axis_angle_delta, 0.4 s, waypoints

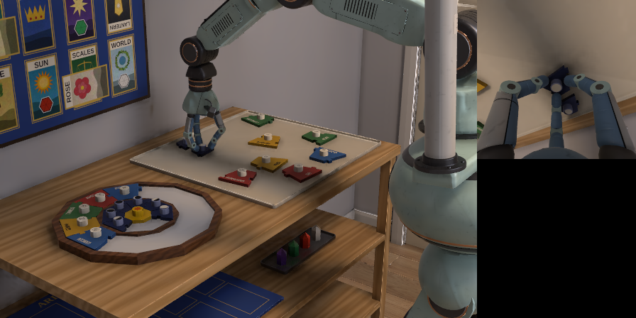R 649 26 30, 1 0 -100, 88 48 1, 30, tips 0 -23 146, 20 11 146, -20 11 147. Base. Camera -548 1357 707, 58 -72 -37, -78 -62 -1

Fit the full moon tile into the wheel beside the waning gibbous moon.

position: 0.0 0.0 0.0; gripper: 1.6; thumb: 0.0 0.8 0.0; index: -0.8 -0.4 0.0; middle: 0.6 -0.3 0.0
base: 0.0 0.0 0.0
